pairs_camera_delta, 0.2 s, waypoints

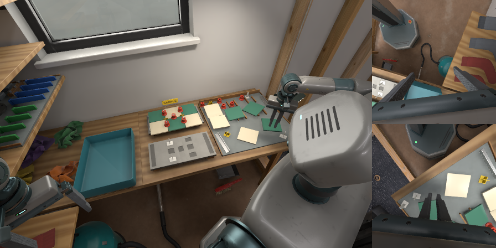R 479 3 944, 6 71 70, -88 -30 37, 15. L -339 274 467, 6 71 70, -76 49 -43, 128. Base. Camera 817, -6 -71 -70

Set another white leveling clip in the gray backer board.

R: position x=+71 y=+1 z=+6 rotation rx=+0.2 ry=+3.9 rz=+3.2 | L: position x=+0 y=+0 z=+0
